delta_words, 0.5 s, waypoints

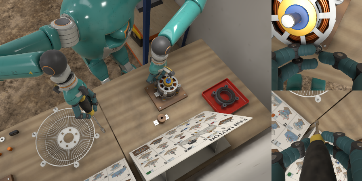R -184 668 270, 24 94 -25, 26 19 95, 15, tips 0 -17 145, 12 15 146, -12 16 146. L 74 822 497, -2 100 -1, -70 -2 -72, 2, tips 0 11 130, 12 -10 131, -12 -5 129. Base. Camera 930, -2 88 47, 100 3 0

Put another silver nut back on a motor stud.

R down 1 close 15t500519491i500485494m500485494 L up 2 away 1 cw 1 open 2t500502500i500498500m500498501 B500500500
